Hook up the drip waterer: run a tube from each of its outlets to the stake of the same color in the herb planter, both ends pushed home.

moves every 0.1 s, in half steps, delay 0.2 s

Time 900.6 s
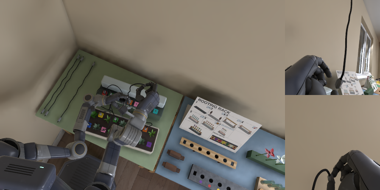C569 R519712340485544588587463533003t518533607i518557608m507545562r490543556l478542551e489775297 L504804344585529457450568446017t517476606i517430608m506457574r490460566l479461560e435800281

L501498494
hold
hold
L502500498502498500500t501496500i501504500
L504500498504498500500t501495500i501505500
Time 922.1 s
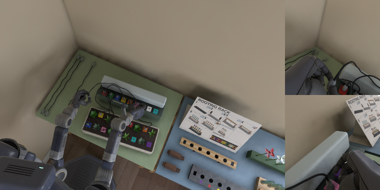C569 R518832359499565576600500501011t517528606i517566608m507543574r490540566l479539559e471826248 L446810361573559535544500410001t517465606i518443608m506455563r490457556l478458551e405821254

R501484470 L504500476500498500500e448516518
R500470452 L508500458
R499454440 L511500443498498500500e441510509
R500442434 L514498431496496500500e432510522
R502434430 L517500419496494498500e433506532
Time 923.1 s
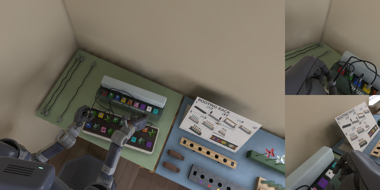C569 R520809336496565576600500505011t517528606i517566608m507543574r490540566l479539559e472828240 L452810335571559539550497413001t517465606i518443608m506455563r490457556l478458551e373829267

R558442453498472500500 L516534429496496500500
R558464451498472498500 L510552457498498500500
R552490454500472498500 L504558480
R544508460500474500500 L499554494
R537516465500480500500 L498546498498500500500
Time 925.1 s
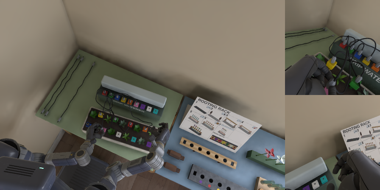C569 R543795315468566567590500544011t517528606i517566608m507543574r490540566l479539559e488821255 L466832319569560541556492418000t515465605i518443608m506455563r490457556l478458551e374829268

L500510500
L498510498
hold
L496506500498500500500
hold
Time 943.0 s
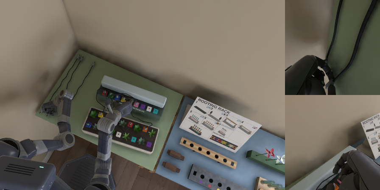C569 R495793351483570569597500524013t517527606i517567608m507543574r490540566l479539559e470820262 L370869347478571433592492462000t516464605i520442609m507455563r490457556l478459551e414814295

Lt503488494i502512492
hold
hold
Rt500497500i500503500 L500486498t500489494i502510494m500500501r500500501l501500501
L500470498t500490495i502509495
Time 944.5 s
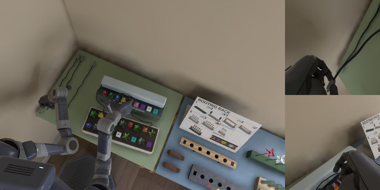C569 R494793351483570569597500524017t517524606i517570608m507543574r490540566l479539559e470820262 L377843354486589456584487447002t519465606i519442607m507455562r490457556l478458551e421812288

L522448520526514480500e519486494
L523448518528514480500e516488495
L523448518528514480500
L523448518528516480500
L522448520528516480500
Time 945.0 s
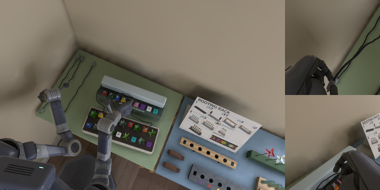C569 R494793351483570569597500524017t517524606i517570608m507543574r490540566l479539559e470820262 L384830361499598481573488433002t519465606i519442607m507455562r490457556l478458551e425809285

L522450520528514478500
L522450520528514478500
L520450520528514480500
L520450520528514480500
L522450520528514480500
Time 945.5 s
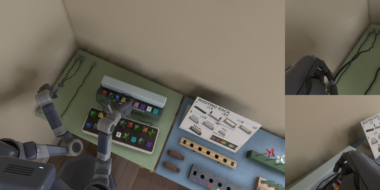C569 R494793351483570569597500524017t517524606i517570608m507543574r490540566l479539559e470820262 L391816368517598506561494421002t519465606i519442607m507455562r490457556l478458551e428806285

L522450520528514480500
L522450520528514478500
L520452520528514478500e507488511
L520452520528514480500e507488511
L522452520528514480500
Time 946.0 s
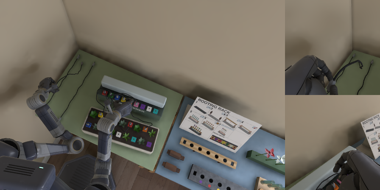C569 R494793351483570569597500524017t517524606i517570608m507543574r490540566l479539559e470820262 L399801375540587529549507413002t519465606i519442607m507455562r490457556l478458551e430803288

L522454520528514480500
L520456520526514480500
L518458520526514480500
L519460518524512482500
L517464515521510484500
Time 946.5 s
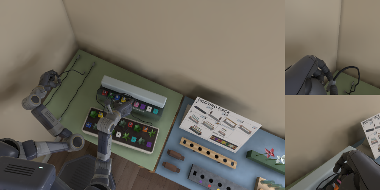C569 R494793351483570569597500524017t517524606i517570608m507543574r490540566l479539559e470820262 L405789381557571541540520411002t518465606i519442607m507455562r490457556l478458551e430802291

L513468513519510486500
R498498498 L513472511517508489500
R490500501500496500500 L511476511515506489500
R480502504500490500500 L511478509513506491500
R469506507500486500500 L507478507511506491500e503490508
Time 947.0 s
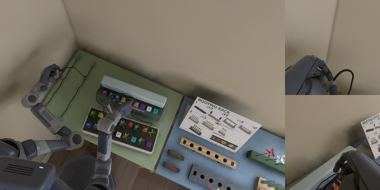C569 R494793351483570569597500524017t517524606i517570608m507543574r490540566l479539559e470820262 L409779386569555547535531412002t518465606i519442607m507455562r490457556l478458551e429801293

R461506509502482502500 L507474507511506493500
R453508512502478502500 L506468504508504495500
R446510515502474500500 L504462500506502495500
R438510519502470500500 L502454500
R432512520502466502500 L500442498
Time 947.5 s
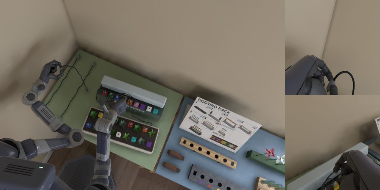C569 R483795354471570566592500540017t517524606i517570608m507543574r490540566l479539559e470821260 L412772388575546548533537413002t518465606i519442607m507455562r490457556l478458551e430799296

R430512522502466502500 L500424498
R430512522502466500500 L500410498e514436549
R430510522502466500500 L498402498e509426553
R432510520502468502500 L498400496e506424549
R438510517502472502500 L500408496
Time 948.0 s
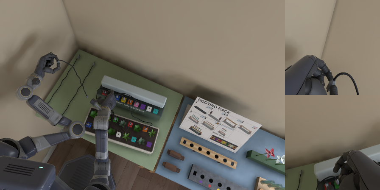C569 R464798360452569554575500566017t517524606i517570608m507543574r490540566l479539559e469821260 L412753389575545548533537413002t518465606i519442607m507455562r490457556l478458551e432788306

R446510515502474502500 L500418496
R455508514502478502500 L500430498
R463506511502482500500 L500440498
R469504507502484500500 L500452496
R477502506502488502500 L500464496
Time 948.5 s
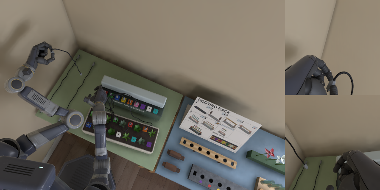C569 R447801365438567541555500583017t517524606i517570608m507543574r490540566l479539559e468819263 L412729389575545548533537413002t518465606i519442607m507455562r490457556l478458551e432769317

R488500503 L500480496
hold
hold
hold
hold
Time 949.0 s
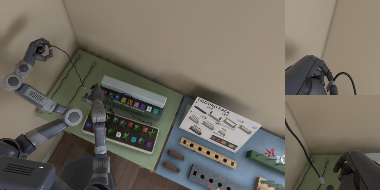C569 R444802366435566538551500586017t517524606i517570608m507543574r490540566l479539559e468819263 L412724389575545548533537413002t518465606i519442607m507455562r490457556l478458551e432765319

hold
hold
hold
hold
hold
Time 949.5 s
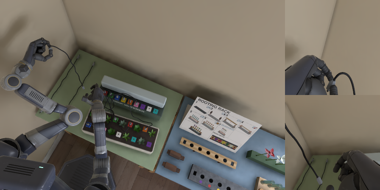C569 R444802366435566538551500586017t517524606i517570608m507543574r490540566l479539559e468819263 L412724389575545548533537413002t518465606i519442607m507455562r490457556l478458551e432765319

hold
hold
hold
hold
hold
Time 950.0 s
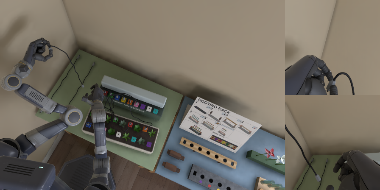C569 R444802366435566538551500586017t517524606i517570608m507543574r490540566l479539559e468819263 L412724389575545548533537413002t518465606i519442607m507455562r490457556l478458551e432765319

hold
hold
hold
hold
hold
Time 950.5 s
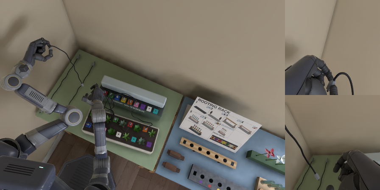C569 R444802366435566538551500586017t517524606i517570608m507543574r490540566l479539559e468819263 L412724389575545548533537413002t518465606i519442607m507455562r490457556l478458551e432765319

hold
hold
hold
hold
hold
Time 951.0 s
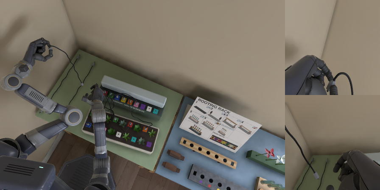C569 R444802366435566538551500586017t517524606i517570608m507543574r490540566l479539559e468819263 L412724389575545548533537413002t518465606i519442607m507455562r490457556l478458551e432765319

hold
hold
hold
hold
hold
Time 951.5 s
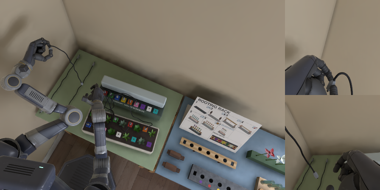C569 R444802366435566538551500586017t517524606i517570608m507543574r490540566l479539559e468819263 L412724389575545548533537413002t518465606i519442607m507455562r490457556l478458551e432765319

hold
hold
hold
hold
R496510506
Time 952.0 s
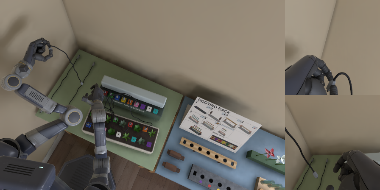C569 R444802366435566538551500586017t517524606i517570608m507543574r490540566l479539559e468819263 L412724389575545548533537413002t518465606i519442607m507455562r490457556l478458551e432765319

R490524517500500498500 Lt499493497i501508495
R488534525
R485540531
R485546535
R483546535498500498500
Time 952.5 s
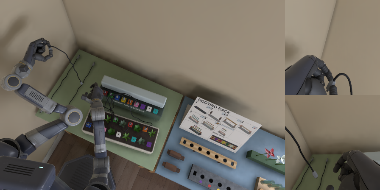C569 R442808371436567538551500586017t517524606i517570608m507543574r490540566l479539559e468819263 L412724389575545548533537413002t517465606i518442607m507455562r490457556l478458551e432765319

R481540531 L498500496500502500500
R480530526
R478516522
R479506516
R487500507
